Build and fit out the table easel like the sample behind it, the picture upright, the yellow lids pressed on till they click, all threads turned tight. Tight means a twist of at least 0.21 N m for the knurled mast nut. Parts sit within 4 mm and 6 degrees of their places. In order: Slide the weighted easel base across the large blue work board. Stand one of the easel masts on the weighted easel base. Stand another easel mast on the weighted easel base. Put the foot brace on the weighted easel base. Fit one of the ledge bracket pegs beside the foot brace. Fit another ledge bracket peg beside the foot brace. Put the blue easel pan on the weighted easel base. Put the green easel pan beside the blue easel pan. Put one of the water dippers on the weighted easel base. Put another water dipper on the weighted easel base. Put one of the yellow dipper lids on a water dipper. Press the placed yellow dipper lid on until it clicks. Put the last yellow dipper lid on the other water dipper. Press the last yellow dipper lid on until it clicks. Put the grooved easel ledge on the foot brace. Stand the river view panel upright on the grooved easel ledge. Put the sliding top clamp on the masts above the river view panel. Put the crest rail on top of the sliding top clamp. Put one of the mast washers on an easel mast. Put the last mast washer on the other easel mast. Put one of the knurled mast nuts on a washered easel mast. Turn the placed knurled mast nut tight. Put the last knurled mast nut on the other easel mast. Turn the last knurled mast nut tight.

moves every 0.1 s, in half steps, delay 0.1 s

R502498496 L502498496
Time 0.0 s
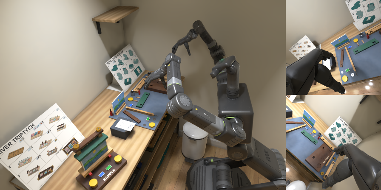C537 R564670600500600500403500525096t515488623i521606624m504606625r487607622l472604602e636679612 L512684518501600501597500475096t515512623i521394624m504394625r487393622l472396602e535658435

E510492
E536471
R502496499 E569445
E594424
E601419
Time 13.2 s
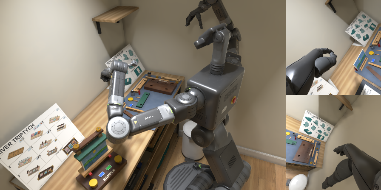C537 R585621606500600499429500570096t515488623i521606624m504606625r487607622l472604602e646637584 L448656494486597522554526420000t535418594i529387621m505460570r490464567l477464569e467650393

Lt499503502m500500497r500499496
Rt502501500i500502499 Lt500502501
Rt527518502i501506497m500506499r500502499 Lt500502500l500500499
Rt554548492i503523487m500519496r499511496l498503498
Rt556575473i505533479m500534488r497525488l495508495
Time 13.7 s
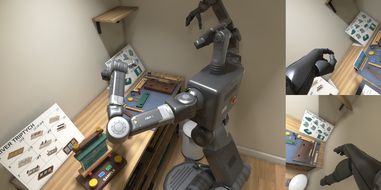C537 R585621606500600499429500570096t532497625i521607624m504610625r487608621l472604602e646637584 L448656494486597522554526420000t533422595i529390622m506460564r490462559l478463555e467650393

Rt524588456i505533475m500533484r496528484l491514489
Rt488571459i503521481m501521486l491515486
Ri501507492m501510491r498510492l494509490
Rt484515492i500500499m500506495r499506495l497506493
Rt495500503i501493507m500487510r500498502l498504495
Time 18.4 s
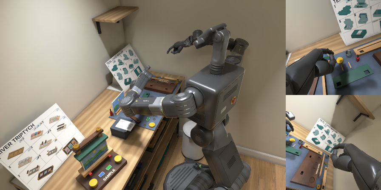C537 R555672600479597515421474555000t532578595i529610621m506540564r490538559l478537555e660654578 L480722565512596526594498465000t533422594i529390622m506460564r490462559l478463555e471680468

B501508434
B502508433
B502507435
B501506443
B501504456
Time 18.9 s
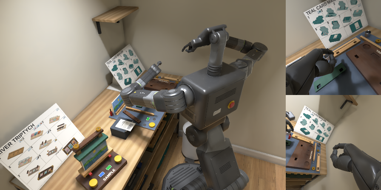C537 R583672600483597520436474572000t532578595i529610621m506540564r490538559l478537555e681654554 L502722583518596522583498444000t533422594i529390622m506460564r490462559l478463555e471680492

B501503473
B500501489
hold
hold
hold
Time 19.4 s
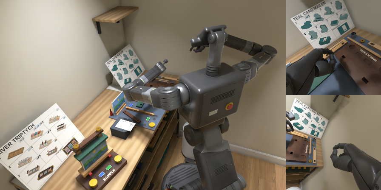C537 R594672598485597521442474578000t532578595i529610621m506540564r490538559l478537555e687654544 L512722590520596520577498437000t533422594i529390622m506460564r490462559l478463555e473680501

hold
R484522506494498498500 L499524498
R468550515486498498500 L501550496
R453580525480496498500 L501572496
R445594531476496497500 L501574498501500498500
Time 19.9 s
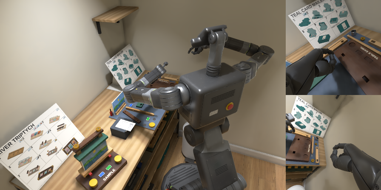C537 R591679600485598515441479578000t532578595i529610621m506540564r490538559l478537555e685656547 L512728589520596520577498437000t533422594i529390622m506460564r490462559l478463555e474682500

R437608535472494496500 L501568498e511528493
R435612535472494496500 L501552496e509518497
R435614535472496496500 L499528498
R438612533474496496500
R438612533474496496500
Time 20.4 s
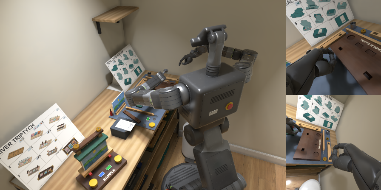C537 R575707609489599490437501578000t532578595i529610621m506540564r490538559l478537555e668665559 L512741589520596520577497437000t533422594i529390622m506460564r490462559l478463555e476689499

R440610534476496497500e409540531
R445604529478496497500
R457588525482496497500
R470570516488498498500
R483556507494500500500
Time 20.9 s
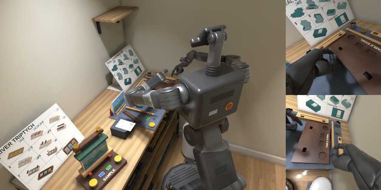C537 R562732616492595469435518573000t532578595i529610621m506540564r490538559l478537555e647676566 L512741590520596520578497437000t533422594i529390622m506460564r490462559l478463555e476689499

R493530502498500499500
hold
hold
hold
hold
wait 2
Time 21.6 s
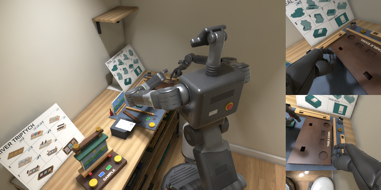C537 R561738617493594467435520573000t532578595i529610621m506540564r490538559l478537555e641679566 L512741589520596520578497437000t533422594i529390622m506460564r490462559l478463555e476689499

R499496498
hold
R497496497
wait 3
R501510498 L501510498
R502524499 L501524496
R501536498 L501536496
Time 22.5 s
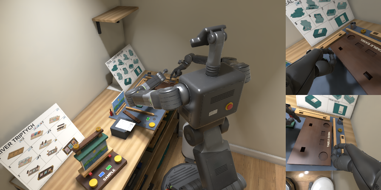C537 R561739617493594468435520573000t532578595i529610621m506540564r490538559l478537555e641679566 L512742590520596520578497437000t533422594i529390622m506460564r490462559l478463555e476689499

R501536498 L499538498
R499532498 L499534498
R501524498 L499524498
R499512498 L499512498
hold
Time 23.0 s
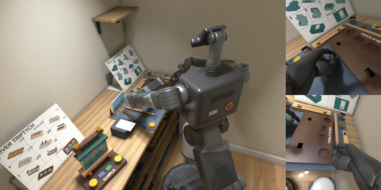C537 R561747617493594467435520573000t532578595i529610621m506540564r490538559l478537555e639683565 L512751589520596520577497437000t533422594i529390622m506460564r490462559l478463555e478693498

hold
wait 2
R497498489 L502498501
R494498473501500502500 L501498504
R487502433505502506500 L484496504497508497500
R482506392507502511500e565508480 L464492502494516492500e472480489
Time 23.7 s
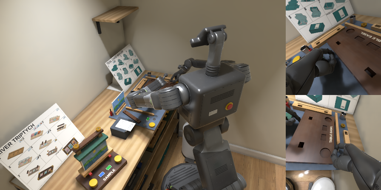C537 R561748616492594468435520573000t532578595i527611621m506540564r490538559l478537555e640684564 L512752590520596520578497437000t533422594i529390622m506460564r490462559l478463555e479694498

R480510366511500514500i504495502 L457488496493520489500e465474485
R478510358510496516500i510491505 L466488494493522489500i501498499
R476510363512494514500i513489506 L488486498492522491500i503497499
R477508376513492512500i514485508 L507488506492522491500i504497498
R479504412510490509500i516482509 L517490507495516494500i504498499
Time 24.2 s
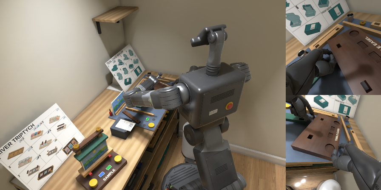C537 R559751592482596479439506579000t532578595i516623614m506540564r490538559l478537555e656687558 L505750590529595510567487427000t533422594i524391622m506460564r490462559l478463555e473689495

R485500454i517482508 L515492505499510496500i508500500
R502498488i517481508 L500494500i510502501
R514500502i517481507 L486494498i511504501
R514500502i515482506 L487494496i510505501
Ri511483504 Li507504501
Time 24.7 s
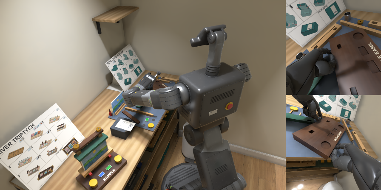C537 R559751585478596483438500579000t532578595i526611621m506540564r490538559l478537555e660690554 L504750590532595505563483424000t533422594i527388620m506460564r490462559l478463555e472688496

L502496499
Ri507490502 Li503503501
Ri505494501 Li502503501
R492498493498496499500i503496500 L507498496502502501500
R485496495496498499500i502500499 L513498491504500501500i501503501
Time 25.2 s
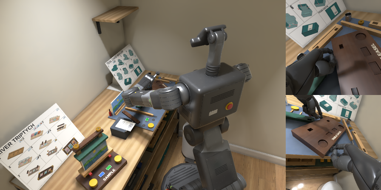C537 R561751586478596482437500577000t532578595i535597625m506540564r490538559l478537555e661689554 L503749590532595505562483423000t533422594i532390621m506460564r490462559l478463555e472687495

R476498476498498499500i502502499 L525498493502502501500i501503501
R469504436506498502500i502504499 L537494501496510499500i500503501
R466508406511498503500i503504499 L546492508491520495500i501505502
R465512393513496506500i504502499 L550492509489526495500i504506503
R466510400513492504500i511502499 L557492513487528494500i508508503
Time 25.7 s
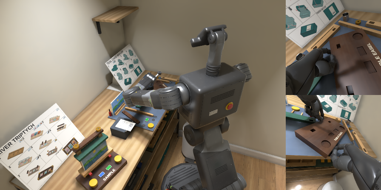C537 R559751580478597488440496580000t532578595i523605623m506540564r490538559l478537555e661693552 L506749590531595503560482422000t533422594i522384618m506460564r490462559l478463555e473687497

R469508409514488502500i515501500 L566492518487530494500i511510505
R470504420515488500500i519498501e482532484 L577492523487532494500i515513506e553484552
R471504431515488500500i522497501 L585492524489534497500i517517508
R473500446511488499500i523496501 L582492519490532497500i519519509
R478500464i525498500 L563496507494524498500i518522510
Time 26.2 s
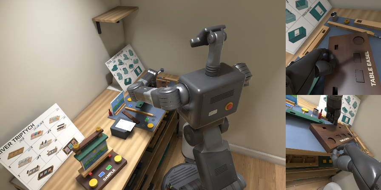C537 R555754564478597503443485580000t532578595i516609621m506540564r490538559l478537555e659703545 L514747594532594488549473417000t533422594i517376614m506460564r490462559l478463555e482683506

R491500481i521501498 L529496500i515524510
R504500487500490500500i515502498 L495498503i512522509
R508498486i513504497 L484498504i511523508
R507496492i508506497 Li507524507
Ri504508497 Li504522505
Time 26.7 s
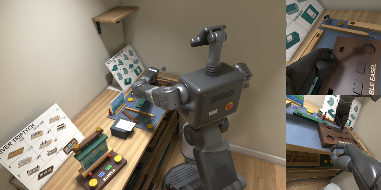C537 R555754560478597504440483578000t532578595i539602623m506540564r490538559l478537555e660704544 L516747597531594483542471414000t533422594i535388620m506460564r490462559l478463555e486682509

Ri501509497 L510498495i501519504
Ri499510497 Li499518504
Ri497510497 Li497516503
Ri495509497 Li497515503
Ri495510496 L510498495i497514503
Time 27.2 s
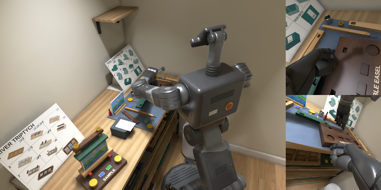C537 R556754559478597503438483577000t532578595i540606622m506540564r490538559l478537555e661703544 L515747598531594483541471414000t533422594i537396623m506460564r490462559l478463555e486682509

R498490501i496510496 L504490495500502500500i497512502
R498476499500502500500i497509496 L499478498500498500500i497511502
R498450499i497508497 L499454498i497508501
R498436499i499507497 L501438496i498504501
R498452499i498505498 L503452497i498502500
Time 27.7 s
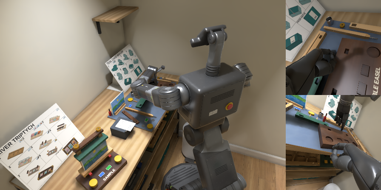C537 R556750559478597503439484577000t532578595i532611620m506540564r490538559l478537555e661702545 L514742598531594484542471414000t533422594i532406625m506460564r490462559l478463555e485681509

Ri497497501 Li497491499
R501496498i497494503 Li498486497
hold
Li500491497
L499486498
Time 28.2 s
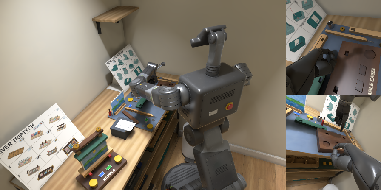C537 R556744560478597503439483577000t532578595i529611621m506540564r490538559l478537555e661701546 L515737598531594484542471414000t533422594i529395623m506460564r490462559l478463555e484678509

Ri500499500 L499466498
L499464498e491478502
L499478498
hold
hold
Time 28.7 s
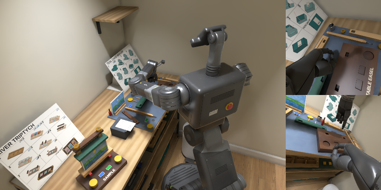C537 R556744560478597503439483577000t532578595i528610621m506540564r490538559l478537555e661701546 L515732598531594484542471414000t533422594i529391621m506460564r490462559l478463555e482675510

hold
R499498498 Lt500500501
Lt500508510i499500501m500501505
Lt497529524i497501502m500498527r500500501
Lt490564531i496506504m500470554r500500502l501499501
Lt486574520i496504502m500446552r500499505l501499503
Lt486556505m501438530
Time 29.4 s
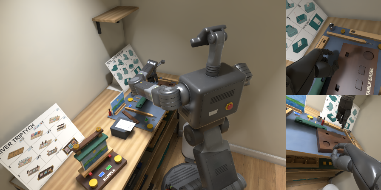C537 R555744560478597503439483577000t532578595i528610621m506540564r490538559l478537555e661701546 L515732598531594484542471414011t530451619i526392623m505458595r490462560l478463555e482675510

Lt491533496
Lt495515496m501481500r500499502l500500501
hold
Ll501499501
R502488501 L490496497501502502500t500495501i500509501m500506500r500499501l501499501
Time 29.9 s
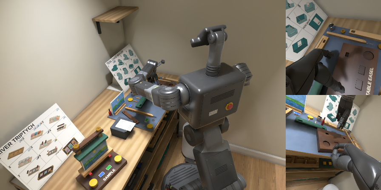C537 R555744560478597503439483577000t532578595i528610621m506540564r490538559l478537555e661701546 L515732598531594484542471414096t515511623i524394624m506394625r490461565l478462558e482675510

R510464509502500501500e510474516 L463494497503508505500t500489501i500514501m500512500
R523436522504502499500 L432490498505514510500t500484501i500515501m500512500
R539412537505502497500 L399488501508520515500t500487500i500513500m500512500
R551398547505502497500 L383488500511526520500t500488500i500512500m500512500
R557390555507502498500 L370492500511532526500t500487500i500512500m500512500
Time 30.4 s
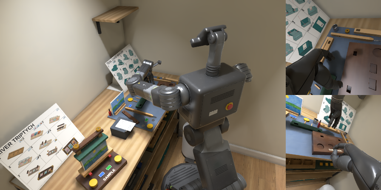C537 R560733564478597506439482577000t532578595i528610621m506540564r490538559l478537555e664693550 L503731598523596484536477410072t515496624i524412625m506408625r490460566l479461559e478674507

R558390555507502496500 L372498501514536531500t500487500i500512500m500512500
R560392558507502496500 L378506503515540534500t500489500i500512500m500512500e472494475
R560392558507504496500 L389512502515540534500t500491500i500512500m500512500e477498478
R560392558507504498500 L405514503515538532500t500491500i500505500m500512500
R560392558507502498500 L425514500512532529500t500492500i500504500m500505500
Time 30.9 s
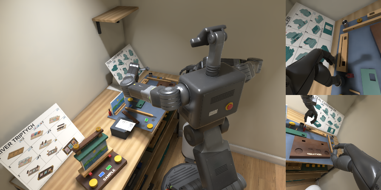C537 R575707579481597512440479577000t532578595i528610621m506540564r490538559l478537555e678674550 L471731600494600493510493401035t515479624i524431626m506427625r490460566l479461559e470673501

R562394558507502498500 L444514500510524522500t500497500m500504500
R558398555507502498500 L460508500507516517500i500501500m500501500
R552410549507502498500 L480504498t501494498i499505499m500505499r500500499l500500499
R544422542507502498500 L494498498501504502500t500499500i500501500m500501500r500500501l500500501
R534438533505502497500 Lt500494499i500503499m500503499r500500499l500500499
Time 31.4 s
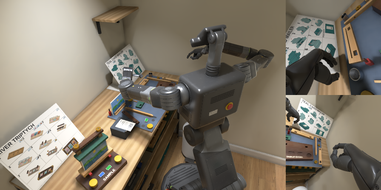C537 R590681593483597518442475577000t532578595i528610621m506540564r490538559l478537555e686661545 L457734601476597503491501400022t515472624i524436625m506435625r490460565l479461559e468675499

R523456522 L501498498t500501501i500498500m500499500r500500501l500500501
R512476510502502499500
hold
Lt500501500
hold
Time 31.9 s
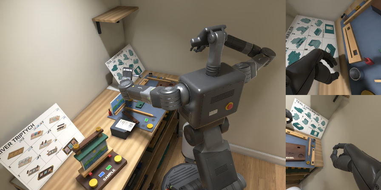C537 R595672599484597521442474577000t532578595i528610621m506540564r490538559l478537555e687659544 L457734601476597503490501400020t515470624i523436625m506436625r490460566l479461560e468675498

hold
hold
hold
R497500495
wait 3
B500499497
B500496487
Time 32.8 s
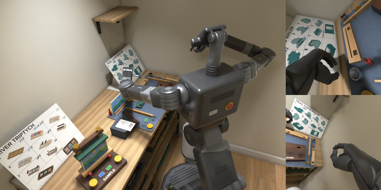C537 R595672599484597521442474577000t532578595i528610621m506540564r490538559l478537555e687659544 L457734601476597503490501400020t515471624i523436625m506436625r490460566l479461560e468675498

B500490470
R504498499 B500484453
B500480440
B500479435
B500478434
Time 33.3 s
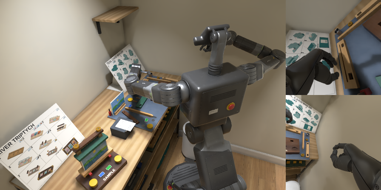C537 R617672598488597523453474584000t532578595i528610621m506540564r490538559l478537555e702659532 L480735617477597506478501403020t515471624i523436625m506436625r490460566l479461560e479675514

B500479438
B500483448
B500489463
B500494481
hold
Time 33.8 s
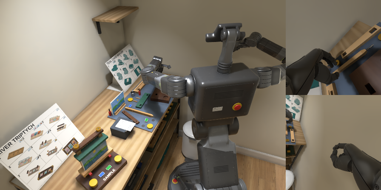C537 R654673590492596525471474592000t532578595i528610621m506540564r490538559l478537555e722659509 L524734637478597511458501409020t515471624i523435625m506436625r490460566l479461560e501675537

hold
hold
hold
hold
hold
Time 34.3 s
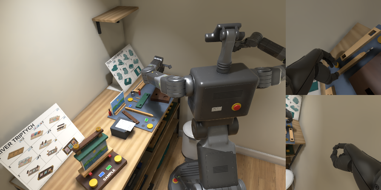C537 R654672590493597525472474592000t532578595i528610621m506540564r490538559l478537555e723659507 L525735638479597511457501410020t515471624i523435625m506436625r490460566l479461560e502675538

hold
hold
hold
E511500
E536500
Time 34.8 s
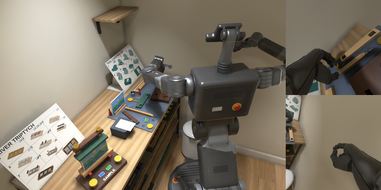C537 R655672590492597525472474592000t532578595i528610621m506540564r490538559l478537555e723659507 L525734638479597511457501410020t515471624i523436625m506436625r490460566l479461560e502675538

E567500
E588500
E589500
E568500
hold
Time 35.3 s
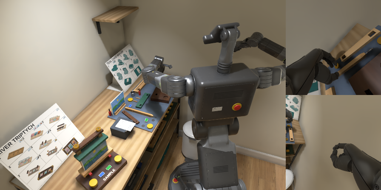C537 R655672590492597525472474592000t532578595i528610621m506540564r490538559l478537555e723659507 L525734638479597511457501410020t515471624i523436625m506436625r490460566l479461560e502675538

hold
hold
hold
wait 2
L499500497
L502514501
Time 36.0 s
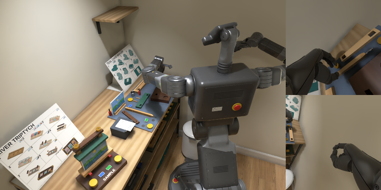C537 R655672590492597525472474592000t532578595i528610621m506540564r490538559l478537555e723659507 L525734638479597511457501410020t515471624i523435625m506436625r490460566l479461560e502675538

L505528504
L506534502
L500532500
L499518497
hold
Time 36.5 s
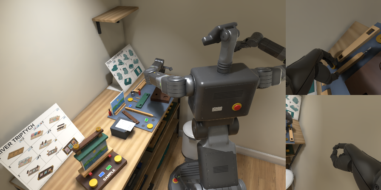C537 R655672590492597525472474592000t532578595i528610621m506540564r490538559l478537555e723659507 L526741639479597511457501410020t515471624i523435625m506436625r490460566l479461560e506678539

L499498497
hold
hold
L498512499500502500500
L498524499
